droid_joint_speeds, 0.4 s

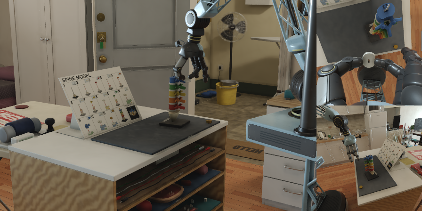R joints -49 15 -45 117 16 41 84, 641 93 260, 21 2 -98, 2 -100 -1, 27, tips 0 -28 158, 30 96 176, 0 22 160, -30 95 176. Torso joints 476. Base. Camera -864 1511 638, 75 -62 -24, -64 -77 0

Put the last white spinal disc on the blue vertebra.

[0.08, 0.41, -0.20, -0.52, 0.32, 0.56, 1.09, 0.92, 0.000, 0.000, 0.000, 0.000, 0.000, 0.000, 0.000, 0.000, 0.000, 0.000, 0.000, 0.000, 0.000, 0.000, 0.000, 0.000]
